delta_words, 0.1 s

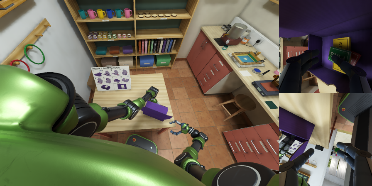R 300 918 163, -83 54 16, 7 38 -92, 58, tips 0 -38 145, 12 37 147, -12 37 146. L 188 936 349, 47 70 -54, -64 69 33, 31, tips 0 24 145, 12 -24 147, -12 -24 147. Base. Camera 1812, 0 86 50, 100 0 0

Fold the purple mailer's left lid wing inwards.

R away 1 tipnear 1 tipleft 1 open 1t500500500i500500500m500500500 L left 2 down 9 near 2 tipaway 0 open 32t500532502i500500500m500500500 B500500500
